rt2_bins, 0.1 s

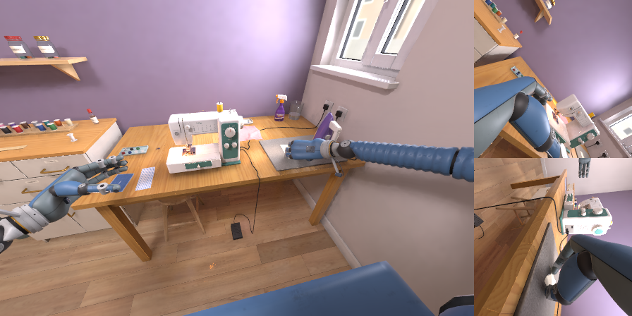R 803 -518 783, 78 -20 -60, 27 96 4, 19, tips 25 43 198, 28 106 200, 11 70 120, -19 65 106. L 631 340 940, 25 -97 -3, -97 -25 3, 154, tips 26 17 196, 37 -167 198, 7 -168 200, -22 -169 194. Camera 103 -17 1346, 78 -16 -60, -20 -98 0

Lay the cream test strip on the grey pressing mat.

0 128 129 134 128 128 128 220 129 129 128 128 128 128 128 128 128 128 128 128 128 128 128 128 128 128 0 128 128 128 128 128 128 128 128 128 128 128 128
